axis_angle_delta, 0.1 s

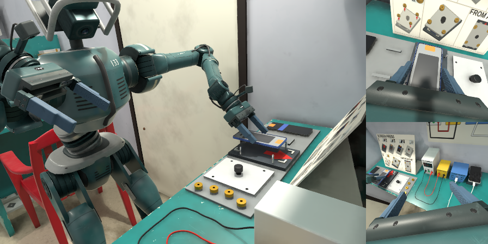R 395 -195 1112, 70 40 -59, 52 -85 4, 110. L 469 336 873, 74 0 -68, -1 -100 0, 76. Base. Camera 810 -392 1234, -64 68 -35, 75 65 -10

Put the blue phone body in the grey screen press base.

right position: 0.0 0.0 0.0
left position: -0.1 -0.8 -1.3; rotation: -0.08 0.23 -0.97 0.2; gripper: 6.6
base: 0.0 0.0 0.0
